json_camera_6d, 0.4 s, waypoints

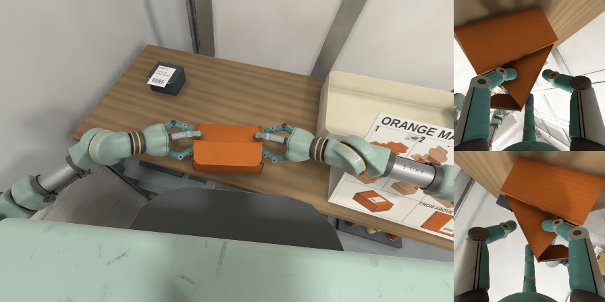R 111 -37 613, -75 -20 63, -53 74 -41, 50, tips 0 -33 146, 29 16 146, -29 17 147. L -103 -43 617, 79 -14 60, -46 -78 42, 51, tips 0 33 147, 29 -16 147, -29 -17 147. Base. Head 5 60. Camera 1478, 0 -50 -87
{"right": {"position": [0.111, -0.037, 0.613], "rotation": [0.388, 0.640, 0.663, -0.532, 0.743, -0.405], "gripper": 0.050, "thumb": [0.000, -0.033, 0.146], "index": [0.029, 0.016, 0.146], "middle": [-0.029, 0.017, 0.147]}, "left": {"position": [-0.103, -0.043, 0.617], "rotation": [-0.408, 0.610, 0.679, -0.459, -0.780, 0.424], "gripper": 0.051, "thumb": [0.000, 0.033, 0.147], "index": [0.029, -0.016, 0.147], "middle": [-0.029, -0.017, 0.147]}, "base": [0.000, 0.000, 0.000], "head": [0.095, 1.044]}

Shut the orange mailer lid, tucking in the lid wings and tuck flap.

{"right": {"position": [0.113, -0.041, 0.609], "rotation": [0.389, 0.669, 0.633, -0.532, 0.724, -0.439], "gripper": 0.068, "thumb": [0.000, -0.046, 0.146], "index": [0.040, 0.023, 0.146], "middle": [-0.037, 0.023, 0.146]}, "left": {"position": [-0.104, -0.046, 0.615], "rotation": [-0.408, 0.641, 0.650, -0.459, -0.760, 0.461], "gripper": 0.048, "thumb": [0.000, 0.033, 0.147], "index": [0.027, -0.018, 0.147], "middle": [-0.025, -0.016, 0.146]}, "base": [0.000, 0.000, 0.000], "head": [0.094, 1.044]}
